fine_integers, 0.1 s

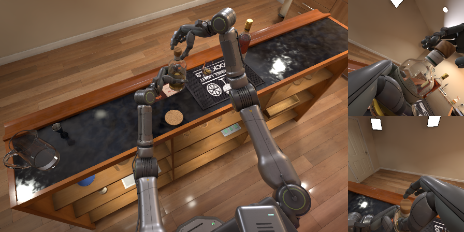R 820 -189 334, 1 53 -85, 100 0 1, 71, tips 13 18 147, 25 89 149, 5 125 149, -15 125 145, -33 121 123. L 816 -211 181, -17 -96 -21, -98 17 0, 87, tips 18 -2 150, 24 -116 151, 4 -98 150, -15 -106 144, -33 -109 129. Camera 147 171 967, 49 -24 -84, -46 -89 -1
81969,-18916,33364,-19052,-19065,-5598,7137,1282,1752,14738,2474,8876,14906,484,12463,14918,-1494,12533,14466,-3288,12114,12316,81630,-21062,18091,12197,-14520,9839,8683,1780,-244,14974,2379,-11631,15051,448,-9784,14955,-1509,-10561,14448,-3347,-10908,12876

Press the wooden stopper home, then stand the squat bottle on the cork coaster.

81615,-19007,34813,-19053,-19070,-5603,7119,1317,1687,14760,2478,8927,14909,488,12403,14925,-1499,12556,14460,-3329,12200,12271,81575,-21044,18261,12238,-14576,9812,7205,1961,-3137,15079,2408,-9816,15352,515,-8791,14752,-1510,-10787,14448,-3375,-10565,13059
